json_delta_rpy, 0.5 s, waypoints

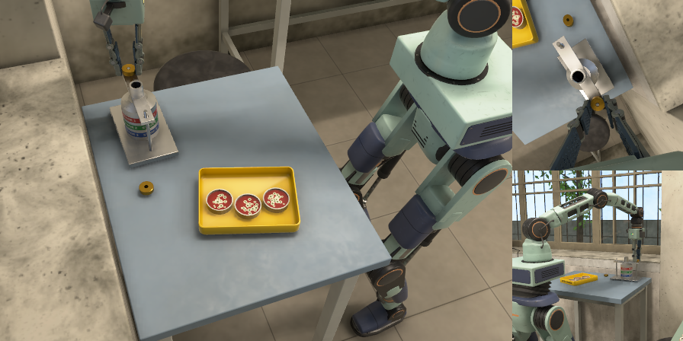R 658 -240 147, 0 0 -100, 98 -22 0, 28. Base. Camera 733 699 929, -24 -58 -78, -95 32 5

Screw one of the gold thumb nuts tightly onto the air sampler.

{"arm": {"position": {"x": 0.0, "y": 0.0, "z": 1.1}, "rotation": {"roll": 0.1, "pitch": 0.0, "yaw": -61.1}, "grip": 0.15}, "base": {"forward": -0.1, "left": 0.1, "turn_left": 0.0}}
